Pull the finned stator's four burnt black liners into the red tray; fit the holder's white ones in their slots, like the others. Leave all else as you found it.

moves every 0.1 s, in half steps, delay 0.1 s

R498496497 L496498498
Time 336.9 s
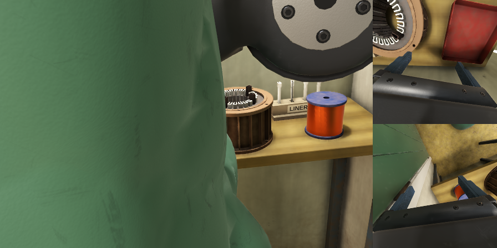C524 R619560417500600500401500517110e625414327 L492576501500600500401500517110e369531474

B500504500
B499513500
L494496499 B498525500
R487492499 B498537500
L487496499 B497548500
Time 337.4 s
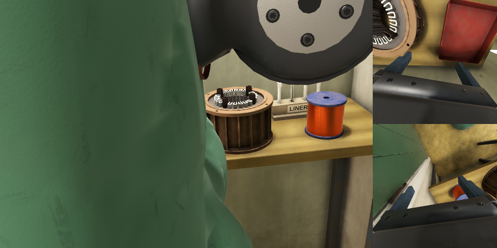C524 R611560418499600500401499517110e615413329 L484576502499600500401499517110e358531474

B497555499
B496559499
B496562500
B496558500
B496554501
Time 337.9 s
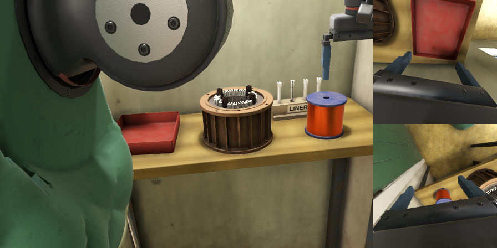C524 R582559421500600500401500517110e591413331 L455576505500600500401500517110e335531477

B497546501
B498537501
B499524500
B499511500
hold
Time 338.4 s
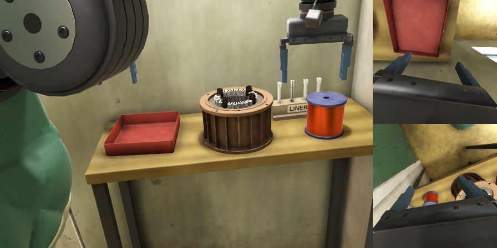C524 R562559423500600500401500517110e570414333 L435576507500600500401500517110e314531480

hold
hold
hold
hold
hold
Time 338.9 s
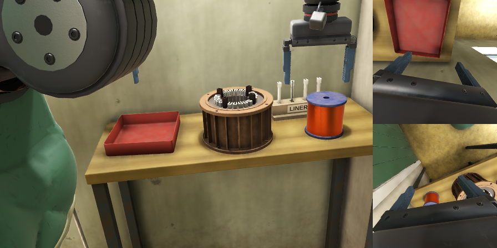C524 R564560423499600500401500517110e569414333 L437576507500600500401500517110e313531480

hold
hold
hold
R501498497 L505498497500500500460
L512498492500502500460
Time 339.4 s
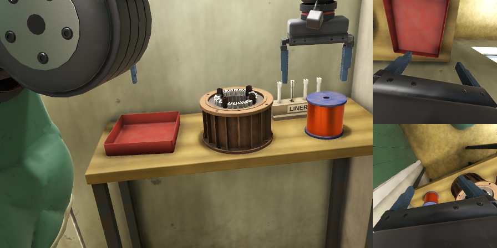C524 R564560423500600500401500517110e569414333 L437576507500600500401500517110e314531480

L531496485500506500460
L555496478500508500460
L584496468500512500460
L603498461502516499473
L616498457502518499500
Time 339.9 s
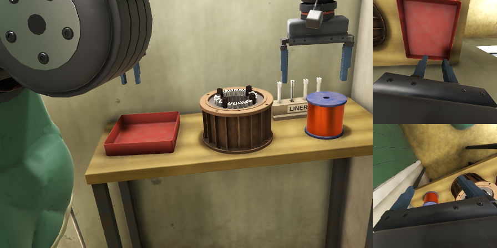C524 R563560423500600500401500517110e569414333 L451575502500600500403500524030e325531483

L619498455500518500500
L619496455500516500500
L617496456499516498500
L616494457501518497500
L613496457502518499500e627502488
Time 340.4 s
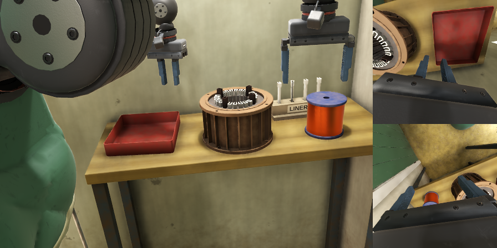C524 R564560423500600500401500517110e569414333 L483576491499600499408500539030e354531485

L616496455502518499500e629502482
L617498456500516500500e628500476
L620496457502516499500e631498469
L617498456502518499500
L613496457501518497500
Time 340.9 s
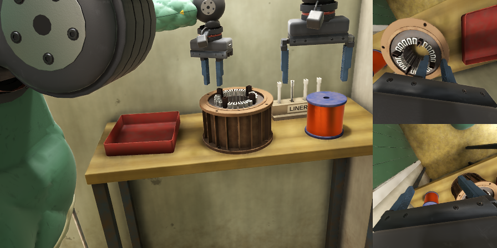C524 R564560423500600500401500517110e569413333 L518576479499600500416499555030e392529479

L606496461501516497500
L586496467502512499500
L563496475502510499500
L533496488
L513498494
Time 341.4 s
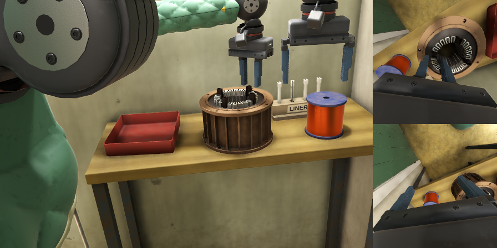C524 R564560423500600500401500517110e568413334 L539576472499600500423499563030e411526472

hold
hold
L499498498
hold
hold
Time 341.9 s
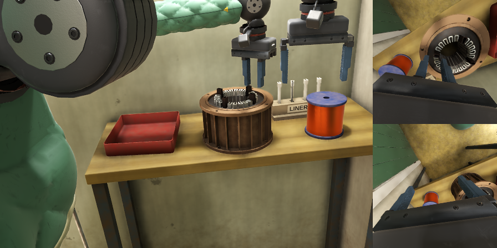C524 R563560423500600500401500517110e568413333 L540576472500600500423500563030e413526471

hold
hold
hold
L493494497
L491494497
L493494497
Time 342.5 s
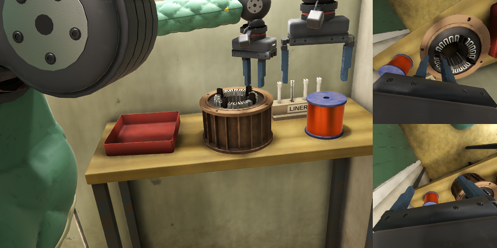C524 R563560423500600500401500517110e568413334 L540576471500600500423500563030e412526471

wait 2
L496496498
hold
L494506499
L493520500
L493534500
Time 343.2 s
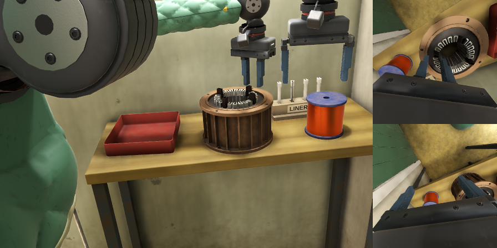C524 R563560423500600500401500517110e568413334 L539576471500600500423500563030e412526471

L496538498
L498528497
L498514497498502501481e517520486
hold
L496498498500500500500
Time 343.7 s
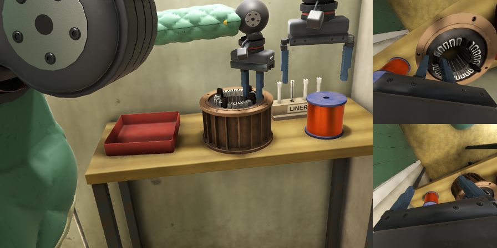C524 R563560423500600500401500517110e568413334 L539585472500600500423500564030e411531470

hold
hold
L498490497
L498480497499500498495
L498450497
L498416497
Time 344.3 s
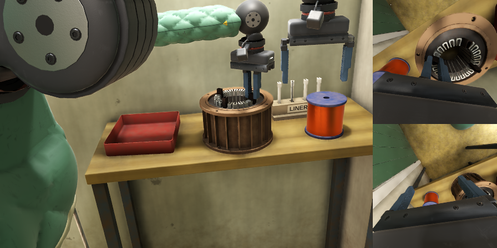C524 R564560423500600500401500517110e568413333 L539584472499600499423500564015e411530471

L498392497502500499500
L496372498
L496368498e523446495
L492376498e519430497
L475402502506496498500e496416508
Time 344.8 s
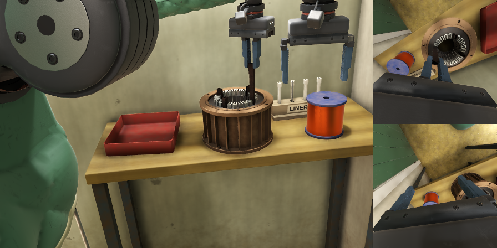C524 R563560423500600500401500517110e568413333 L539559472500600500423500564015e412518472

L455442508513492498500e471436517
L425472513519488497500
L400490518524484493500
L383506522531482492500
L375528520532482491500
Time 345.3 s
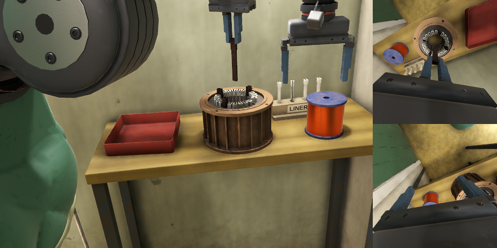C524 R563560423500600500401500517110e568413334 L524545475503599514418494556015e396503479

L371554518534482490500e387520529
L371576518533480488500e388538523
Re512520511 L373592519534480487500e391548517
L375596520533482485500
L372598520532482484500
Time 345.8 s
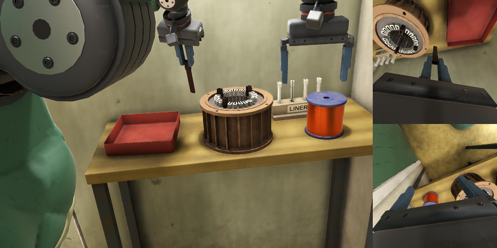C524 R563560423500600500401500517110e569414333 L492561480508589544408489539015e365507487

L372596520532484484500
L373596519532484484500e396564492
L380594517531486482500e399570485
L398586512526488485500e417564483
L417576509521490488500
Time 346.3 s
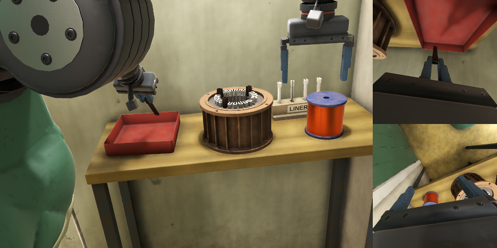C524 R563560423500600500401500517110e569414333 L459587486513571569403495522015e335522486

L451548506513494491500
L475528502507498496515
L493508500
hold
hold
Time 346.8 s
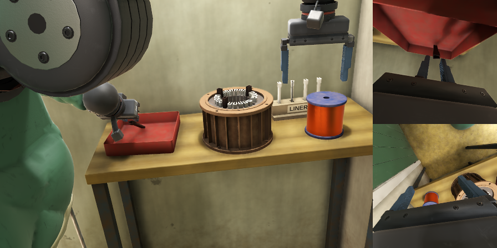C524 R564560423500600500401500517110e569414333 L447599488514562577402500518030e325530483

hold
L494498499
hold
hold
hold
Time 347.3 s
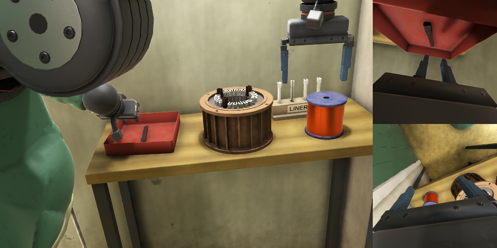C524 R563560423500600500401500517110e569414333 L447599488514562577402500518030e324530483

hold
L499496498
L501498497
hold
hold
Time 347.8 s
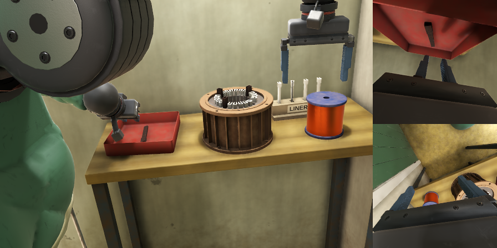C524 R563560423500600500401500517110e569414333 L447600488514562577402500518030e325530483

hold
L501488497
L506474498498500501500
L523446499494504506500
L545420499488508510500
L578406499482512517500
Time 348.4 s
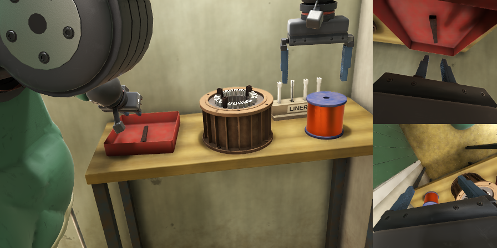C524 R563560423500600500401500517110e569414333 L451592488513565575402497520030e327527484

L603412499475516521500
L619436498470522524500e609450512
L623464501468524524500e611476506
L620490500468526524500
L621498499468526521500
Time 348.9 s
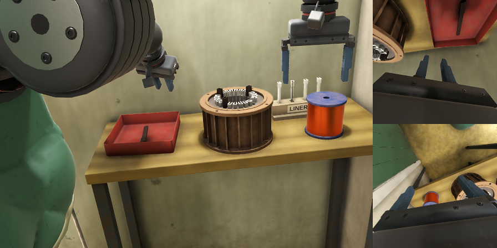C524 R564560423500600500401500517110e569414333 L479577488509583555409485538030e350512487

L623500498467528519500
L620500497468528516500
L623500498467528515500e627524474
L625498497466530513500e633530465
L622500496467530512500e636534456
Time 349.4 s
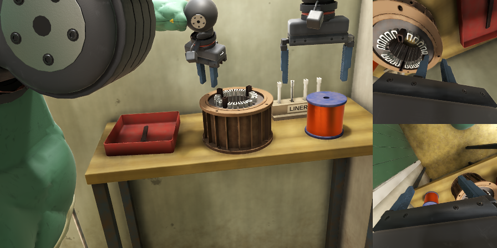C524 R563560423500600500401500517110e569414333 L516578488503598522427488567030e388513482

L612498498469528508500
L594500498474524505500
L567496499482518502500
L537496497489510502500
L513498498496504501500
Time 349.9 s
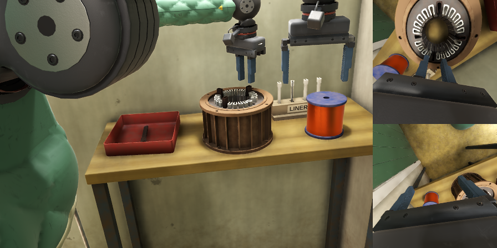C524 R564560423500600500401500517110e568413333 L538578488500600501441499581030e410517473

L502498499
hold
hold
hold
hold
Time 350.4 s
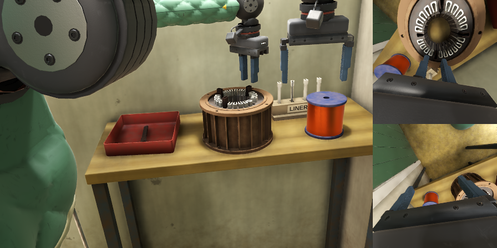C524 R563560423500600500401500517110e568413333 L540578488500600500442500581030e413517472

hold
hold
hold
L494494499
L494494499
hold
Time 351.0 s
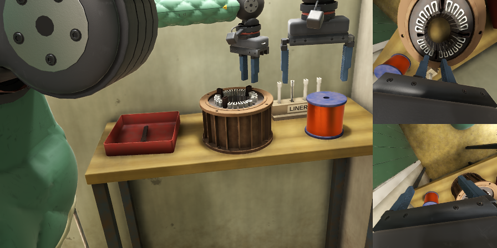C524 R563560423500600500401500517110e568413333 L540578488500600500442500581030e413517472

hold
L497508499
L496520501
L494530499
L496530498
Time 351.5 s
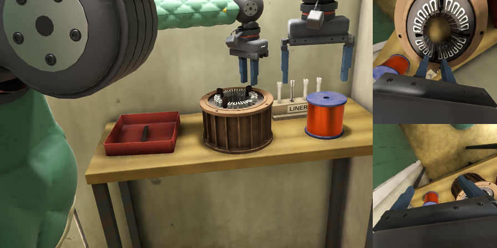C524 R563560423500600500401500517110e568413333 L539581489500600500442500581030e413518472

L497520499500500500500
L497508499500500500478
hold
hold
L498496497
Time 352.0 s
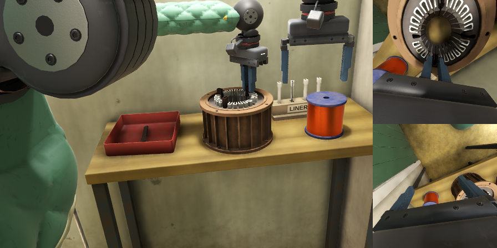C524 R563560423500600500401500517110e568413333 L539585489500600500442500581010e413521471

hold
L498488497
L498476497500500500497
L496444498
L496408498
L495374496
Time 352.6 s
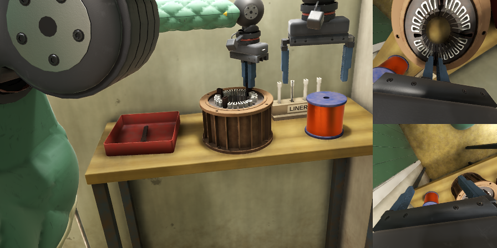C524 R564560423500600500401500517110e568413333 L539580489499600500442500581010e413519472

L495368496
L495376496
L491396497502498499500
L473428499509494499500e497480502
L450480500513488498500e465498516
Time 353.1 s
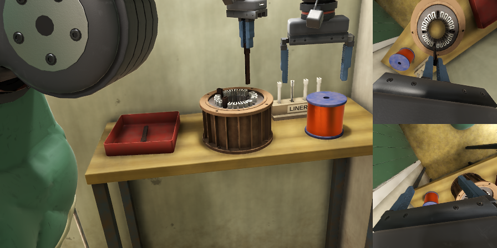C524 R563559422500600500401500517110e568413333 L538551488500600501441499580010e411503473

L419498501521480496500
L393502501528474491500
L379500498533472488500
L371510494534470487500
L369534493535468484500e386512527
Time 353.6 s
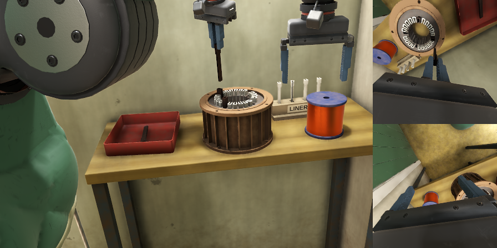C524 R563560423500600500401500517110e568414333 L514551489505597526425487565010e388498482

L376560493534470482500e396534521
L377584495533472481500e402548514
L375594496533472481500
L371598497533472478500
L372594496532476476500
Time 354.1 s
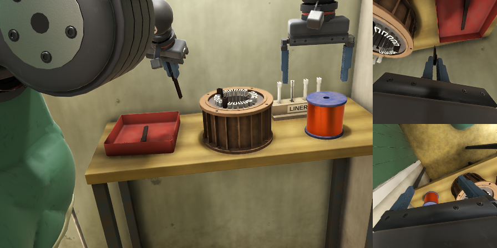C524 R564560423500600500401500517110e569414333 L481570488510582556408485537010e357505487

L380594493530478476500e409582493
L392592492528480477500
L416584493521486481500
L445570496516492487500
L473546499508494494500
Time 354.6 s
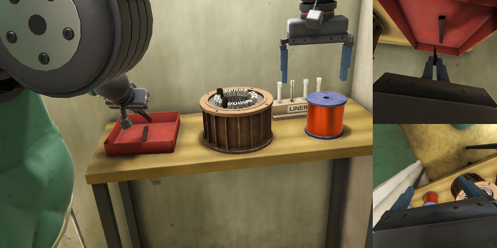C524 R563560423500600500401500517110e569414333 L454594487514564576402498519010e333523485

L489526498503498498520
L497506499
hold
hold
hold
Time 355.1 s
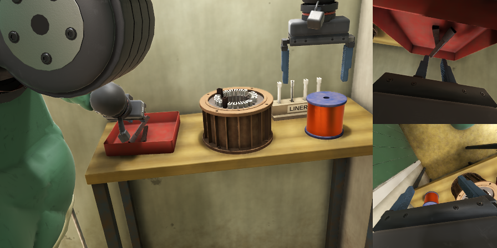C524 R564560423500600500401500517110e569414333 L451600487514562578402500518030e330528484

hold
hold
hold
hold
hold
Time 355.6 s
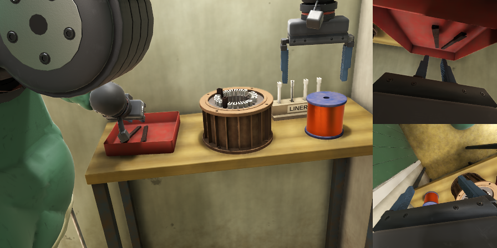C524 R563560423500600500401500517110e569414333 L451600487514562577402499518030e330528484

L501498497
hold
hold
hold
L503488498499498498500
L511476495494496494500
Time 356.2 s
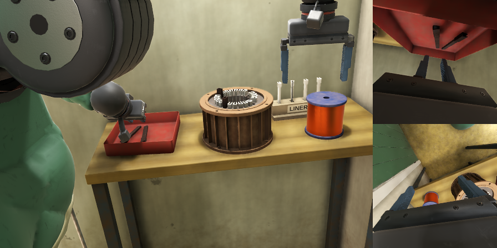C524 R563560423500600500401500517110e569414333 L452600487514562577402500518030e331528484

L534448490483488489500
L559422485473480484500
L590410477462472479500
L608416472455464475500
L618444468450456475500
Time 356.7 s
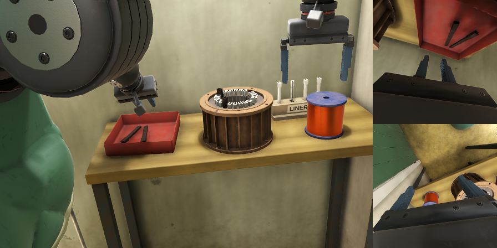C524 R563560423500600500401500517110e569414333 L467584483511577563401515499030e345529486

L621470468448452479500e620564486
L623490465447450482500e628574476
L621498466450448485500e634568467
L616502465454448492500e630524472
L612500467456450495500e627504471
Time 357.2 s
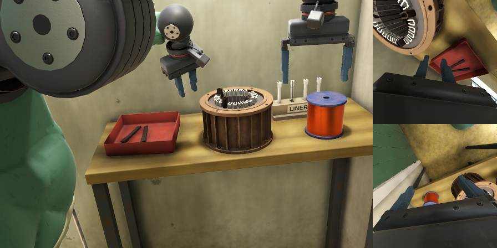C524 R564560423500600500401500517110e569414334 L496579476505595529414519453030e370541481

L592496473466458499500
L569498478474468500500e583502474
L539496486484480501500e550480489
L513496494493492500500e525476498
L501498497e513488498
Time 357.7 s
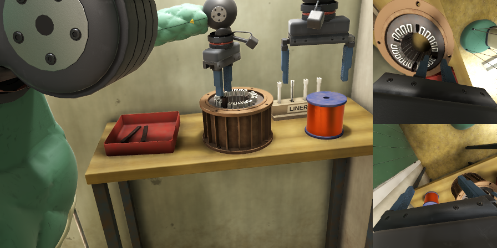C524 R564560423500600500401500517110e568413333 L519579470499600501436500423030e393540476

hold
L499496498
L499496498500498500500
hold
hold
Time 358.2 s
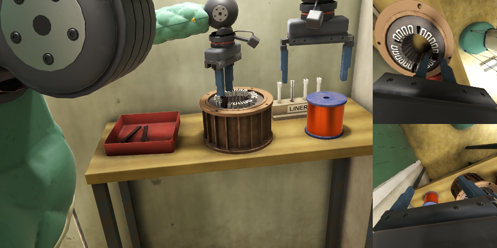C524 R563560423500600500401500517110e569413333 L519579470500600500437500423030e394538476

hold
hold
hold
L493496497
hold
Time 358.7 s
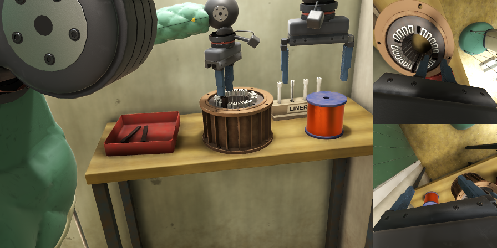C524 R563560423500600500401500517110e569413333 L519579470500600500437500422030e393539476

hold
hold
L499506498
L499516498
L496524498
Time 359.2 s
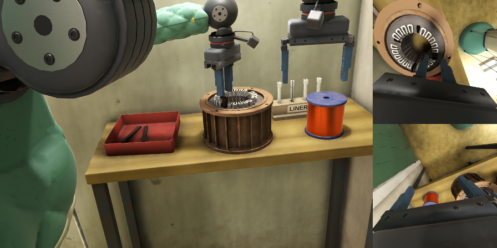C524 R563560423500600500401500517110e569413333 L519579470500600500437500422030e393539476

L496526498
L496518498
L496508498502500499481
hold
hold
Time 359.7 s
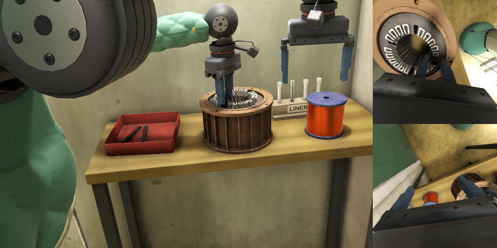C524 R563560423500600500401500517110e569413333 L519585470500600500437500422030e393541476

L499496498
hold
hold
L499496498499500498495
L499488498
L499476498
